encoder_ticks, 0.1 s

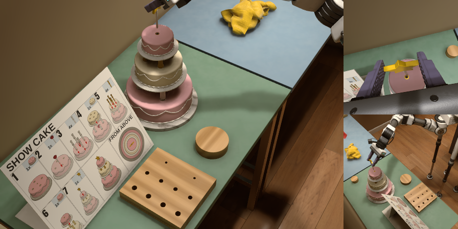R joints 18 110 -76 77 -103 72 43, 897 284 407, 67 28 -69, 38 -93 -1, 52. Torso joints 615. Base. Camera -75 862 1199, 56 -36 -75, -55 -84 -1
2252,3300,1180,2925,876,2865,2533,52,615,0,0,2048

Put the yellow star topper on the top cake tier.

2251,3299,1175,2929,875,2867,2536,49,615,0,0,2048
